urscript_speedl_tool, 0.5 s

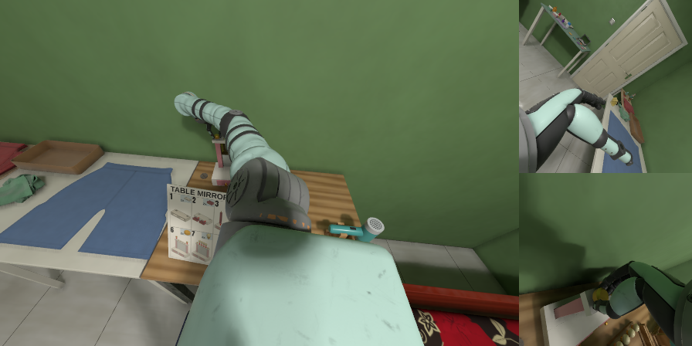R -183 468 710, 0 100 0, 85 0 53, 18, tips 11 24 104, 18 55 105, 2 55 104. L -403 358 -122, -32 -1 95, 91 -29 31, 81, tips 13 10 103, 18 -89 104, 3 -89 105. Base. Head -80 45. Camera 720, 3 71 71, 100 -5 0

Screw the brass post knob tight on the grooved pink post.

speedl(in_tool([0.002, 0.001, -0.002, 0.00, -0.01, 0.42]), a=5) # right
rq_move(246) # right
set_thumb([0.003, 0.001, -0.002]) # right
set_index([0.000, 0.000, 0.000]) # right
set_middle([0.000, 0.001, 0.003]) # right
speedl(in_tool([0.000, 0.000, 0.000, 0.00, 0.00, 0.00]), a=5) # left
rq_move(0) # left
set_thumb([0.000, 0.000, 0.000]) # left
set_index([0.000, 0.000, 0.000]) # left
set_middle([0.000, 0.000, 0.000]) # left
set_base([0.000, 0.000, 0.000])
set_head([0.00, 0.00])
